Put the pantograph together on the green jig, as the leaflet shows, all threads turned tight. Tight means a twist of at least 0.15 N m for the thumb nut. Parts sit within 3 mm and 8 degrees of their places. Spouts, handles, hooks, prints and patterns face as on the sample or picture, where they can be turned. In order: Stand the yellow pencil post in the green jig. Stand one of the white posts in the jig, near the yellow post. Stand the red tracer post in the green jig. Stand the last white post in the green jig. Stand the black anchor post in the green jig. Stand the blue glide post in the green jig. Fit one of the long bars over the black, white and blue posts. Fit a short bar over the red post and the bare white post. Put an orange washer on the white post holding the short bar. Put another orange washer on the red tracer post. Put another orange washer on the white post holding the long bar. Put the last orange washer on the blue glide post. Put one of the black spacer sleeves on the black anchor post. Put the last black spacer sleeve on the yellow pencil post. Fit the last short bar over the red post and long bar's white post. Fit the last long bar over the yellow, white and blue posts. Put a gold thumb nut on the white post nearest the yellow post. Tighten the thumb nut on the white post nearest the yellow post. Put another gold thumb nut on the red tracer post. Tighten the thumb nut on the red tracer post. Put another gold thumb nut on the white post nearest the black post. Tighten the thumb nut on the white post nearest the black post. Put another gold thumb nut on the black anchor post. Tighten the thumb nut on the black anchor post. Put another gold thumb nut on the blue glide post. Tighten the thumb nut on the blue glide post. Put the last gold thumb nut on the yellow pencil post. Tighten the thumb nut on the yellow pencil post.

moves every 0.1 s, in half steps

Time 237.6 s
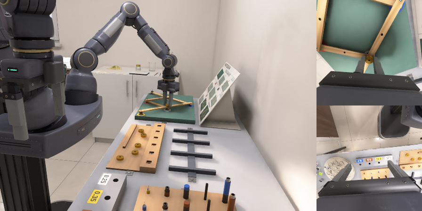C518 R446546353500600500514500599110e385457392 L517595541500600500575500434024e463482558

L498498500500538500508
hold
L498498500500502500500
hold
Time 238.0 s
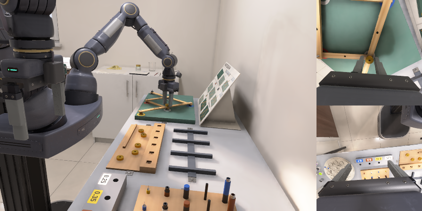C518 R446546353500600500514500599110e385457392 L517595541500600500568500426032e463482559

hold
L498500500500496500500
L498500500500474500500
L498498500500446500500
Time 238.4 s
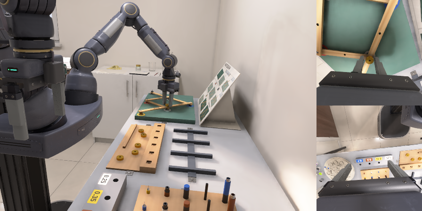C518 R446546353500600500514500599110e385457392 L516595541500600500573500432032e463482559

L500498500500420500500
L498498500500404500500
L498498500500398500500e504490482
L498498500500394500500
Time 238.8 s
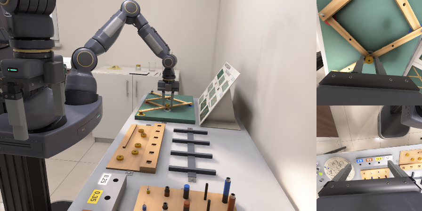C518 R446546353500600500514500599110e385457392 L517595541500600500600500493032e464480555

L498498500500394500500
L498498500500394500500
L498498500500396500500
L498498500500396500500
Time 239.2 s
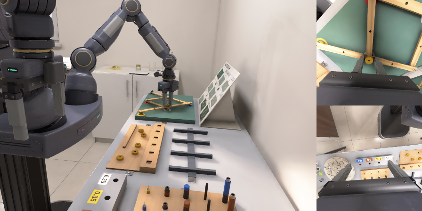C518 R446546353500600500514500599110e385457392 L516595541500600500568500574032e466477549

L498498500500396500500
L500500500500394500500
L498500500500396500500
L498498500500394500500
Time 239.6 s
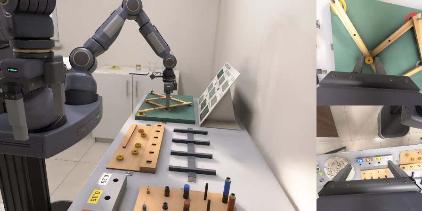C518 R446546353500600500514500599110e385457392 L517595541500600500495500600032e467475543

L498498500500396500500
L498500500500396500500
L498500500500396500500
L498498500500396500500
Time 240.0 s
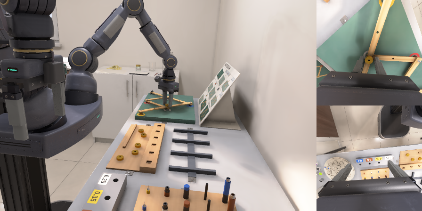C518 R446546353500600500514500599110e385457392 L516595541500600500425500566032e469474536

L498498500500396500500
L498498500500396500500
L500500500500394500500
L500500500500398500500
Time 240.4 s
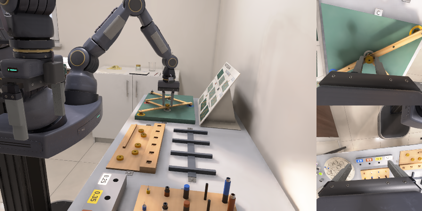C518 R446546353500600500514500599110e385457392 L517595541500600500400500493032e472474528

L498498500500398500500
L498498502500396498500
L498500500500396498500
L498500500500398500500e509506466
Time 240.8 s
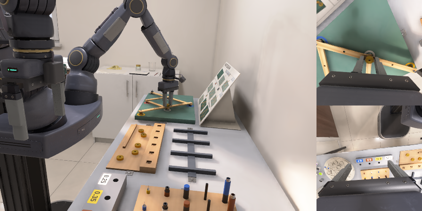C518 R446546353500600500514500599110e385457392 L517595541501600500435500424032e474475519

L498498500500414500500
L498498502500434500500
L498498502500462500500
L498500500
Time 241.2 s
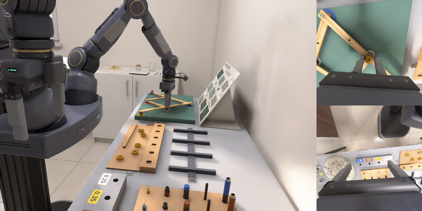C518 R446546353500600500514500599110e385457392 L517595541500600500470500405032e475476514

L498500500
L498500500500500500468
hold
hold
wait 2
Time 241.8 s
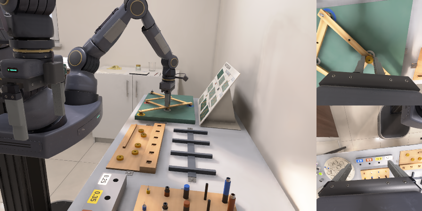C518 R446546353500600500514500599110e385457392 L517595541500600500471500404024e475476514

hold
hold
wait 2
L498498500500526500500
L498498500500556500500
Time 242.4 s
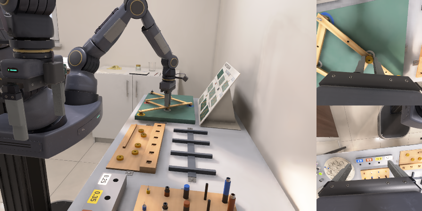C518 R446546353500600500514500599110e385457392 L517595541500600500464500407024e475476515

L498498502500582500500
L498498502500596500500
L498498502500602500500
L498498500500604500500
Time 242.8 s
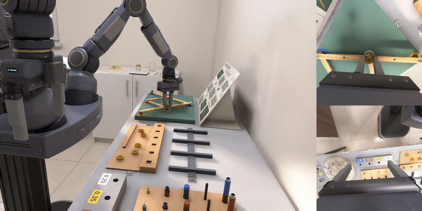C518 R446546353500600500514500599110e385457392 L517595541500600500409500460024e473474522

L498498500500604500500
L498498500500606500500
L498498500500604500500
L498498500500606500500
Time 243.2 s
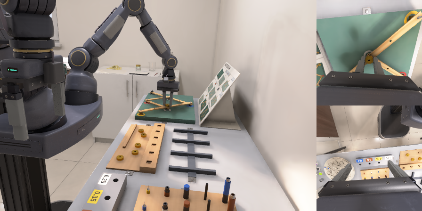C518 R446546353500600500514500599110e385457392 L517595541501600500404501528024e470474531

L498498500500604502500
L498498500500606502500
L498498502500604500500
L498498502500606500500
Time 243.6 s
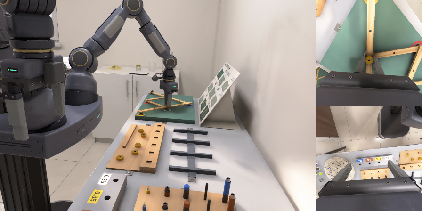C518 R446546353500600500514500599110e385457392 L517595541500600500452500588024e469475538

L498498502500606500500
L498498502500604500500
L498498500500604500500
L498500500502606500500
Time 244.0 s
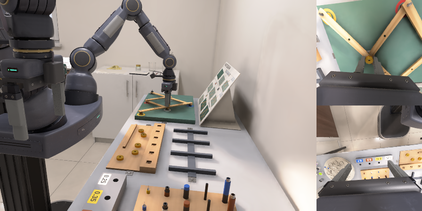C518 R446546353500600500514500599110e385457392 L517595541500600499530500596024e467476545

L498500502502604500500
L498498502500606500500
L498498502500604500500
L498498500500604500500
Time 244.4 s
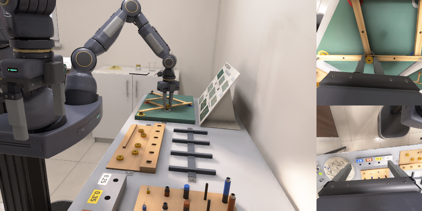C518 R446546353500600500514500599110e385457392 L517595541500600500593500536024e465478551

L498500500500604500500
L498500500500604500500
L498498500500606498500
L498498500500600498500
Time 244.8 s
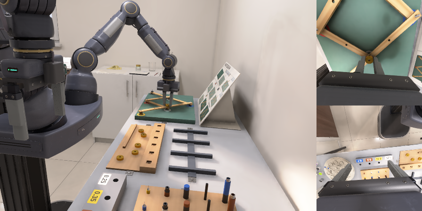C518 R446546353500600500514500599110e385457392 L517595541500600500592500460024e464481556

L498498500500586500500
L498500500500568500510
L498500500500540500508
hold
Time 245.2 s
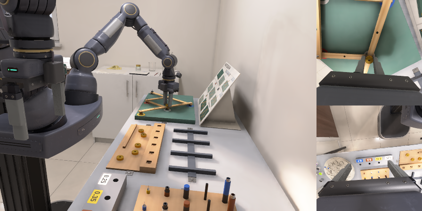C518 R446546353500600500514500599110e385457392 L517595541500600500567500426024e463482560

hold
hold
L498498500
L498498500500496500500
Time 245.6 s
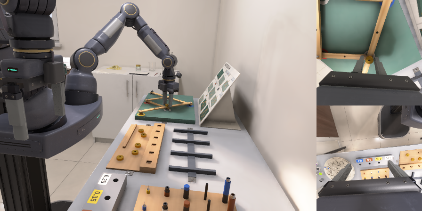C518 R446546353500600500514500599110e385457392 L517595541500600500568500426032e463482560

L498498500500474500500
L498498500500446500500
L500498500500420500500
L498498500500404500500e506492484
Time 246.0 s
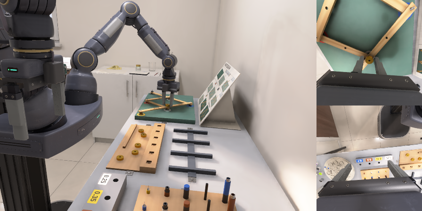C518 R446546353500600500514500599110e385457392 L517595541500600500593500464032e464481557

L498498500500398500500
L498500500500394500500
L498500500500394500500
L498498500500396500500
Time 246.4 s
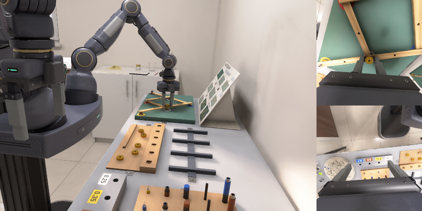C518 R446546353500600500514500599110e385457392 L516596541500600500591500541032e465479552

L498498500500394500500
L498498500500394500500
L500498500500394500500
L498498500500394500500
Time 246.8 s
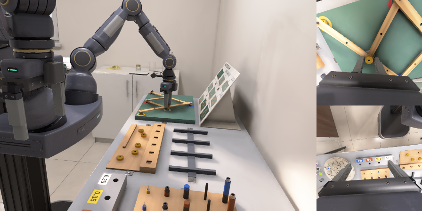C518 R446546353500600500514500599110e385457392 L517595541500600500534500594032e467476546

L498498500500396500500
L498498500500394500500
L498500500500398500500
L498500500500396500500
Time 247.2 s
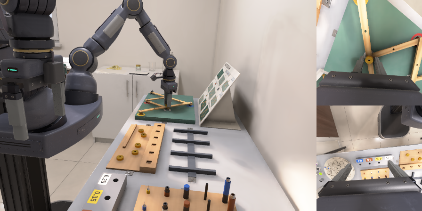C518 R446546353500600500514500599110e385457392 L517595541500600500457500590032e468475540

L498498500500394500500
L498498500500396500500
L498498502500396500500
L500500502500396498500
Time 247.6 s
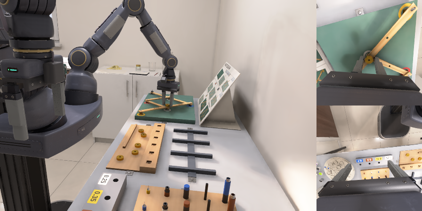C518 R446546353500600500514500599110e385457392 L516595541500600500409500542032e470474532

L500500500500394498500
L498498500500396500500
L496498500500396500500
L498500500500396500500
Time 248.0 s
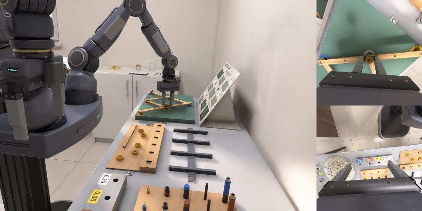C518 R446546353500600500514500599110e385457392 L516595541500600500410500455032e473474524

L498500500500396500500
L498498500500398500500e509506468
L498498500500414500500
L498500502500434500500
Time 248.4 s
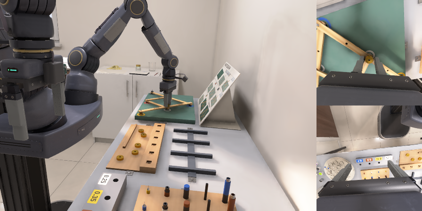C518 R446546353500600500514500599110e385457392 L516595541500600500460500408032e475475516

L500500500500462498500
hold
L498498502
L498498502500502500468
hold
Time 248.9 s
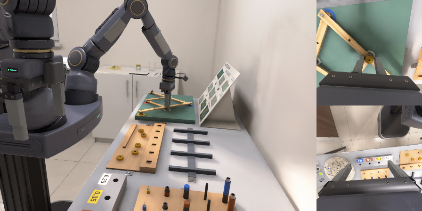C518 R446546353500600500514500599110e385457392 L517595541500600500470500405032e475476515

hold
hold
hold
hold
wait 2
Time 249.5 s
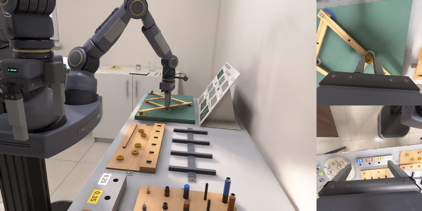C518 R446546353500600500514500599110e385457392 L517595541500600500470500405024e475476515

L498500500500526500500
L498500500500556500500
L498500500500580500500
L498500500500596500500
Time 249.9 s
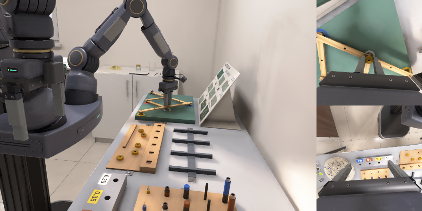C518 R446546353500600500514500599110e385457392 L517595541500600501438501422024e474475518

L498500500498604500500
L498500502498606502500
L498500502500606502500
L498500500500604500500
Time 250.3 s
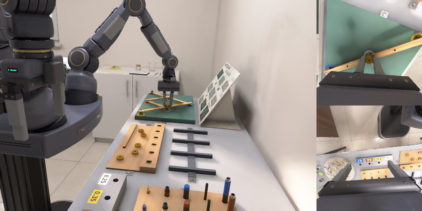C518 R446546353500600500514500599110e385457392 L517595541500600500400500499024e472474527

L498500500500604500500
L498500500500606500500
L498500502500606500500
L498500502500604500500
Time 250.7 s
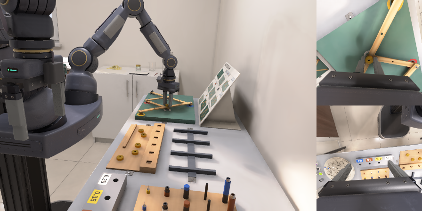C518 R446546353500600500514500599110e385457392 L517595541500600500423500563024e470474535

L498500502500604500500
L498500502500604500500
L498500502500606500500
L498500502502606500500
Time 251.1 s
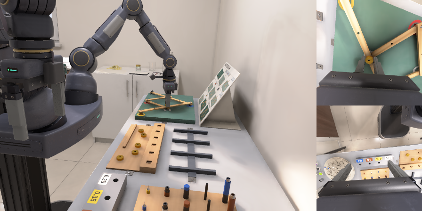C518 R446546353500600500514500599110e385457392 L517595541500600499501501600024e468475542

L498500502502606500500
L498498502500604500500
L498498502500606500500
L498500502502602498500
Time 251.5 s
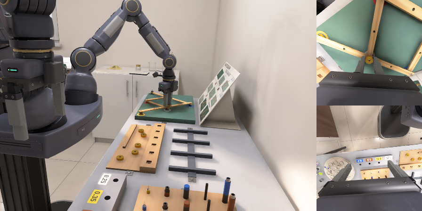C518 R446546353500600500514500599110e385457392 L517595541500600500572500569024e466477548

L498500500502604498500
L498498500500606500500
L500500500500606500500
L498500500500604500500
